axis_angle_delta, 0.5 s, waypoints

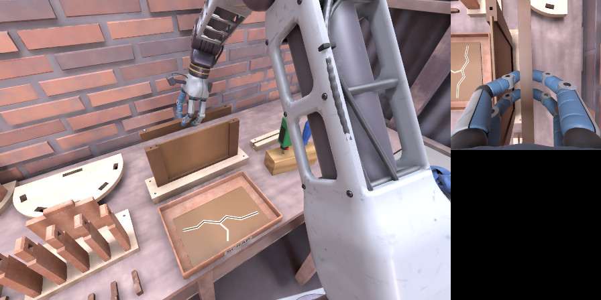R 873 176 211, -10 33 -94, 95 31 1, 13, tips 18 -14 146, 18 16 147, -18 16 146, -18 -14 146. Base. Head -12 41. Camera 289 173 581, 74 -16 -66, -21 -98 0

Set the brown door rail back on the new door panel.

position: -5.5 -1.9 2.6; rotation: -0.08 0.95 0.31 0.3; gripper: 0.0; thumb: 0.0 2.7 -1.4; index: 0.0 -3.9 -2.4; middle: 0.0 -3.7 -2.1; ring: 0.0 3.7 -2.3
head: 0.2 0.0
